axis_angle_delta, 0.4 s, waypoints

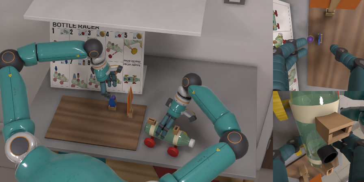R 481 -109 65, -42 28 -86, -90 2 44, 53, tips 0 -37 145, 12 33 146, -12 33 147. L 542 157 131, 13 -15 -98, -96 -26 -8, 45, tips 0 32 145, 12 -31 147, -12 -30 147. Camera -494 -503 1362, 62 32 -71, 43 -90 -3

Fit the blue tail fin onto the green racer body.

right position: 0.0 0.0 0.0; gripper: 3.8; thumb: 0.0 2.3 -0.5; index: 0.0 -1.7 -0.4; middle: 0.0 -1.8 -0.4
left position: 0.0 0.0 -3.6; rotation: 0.35 0.81 0.47 0.1; gripper: 3.0; thumb: 0.0 -0.8 0.0; index: 0.0 0.8 0.0; middle: 0.0 0.8 0.0
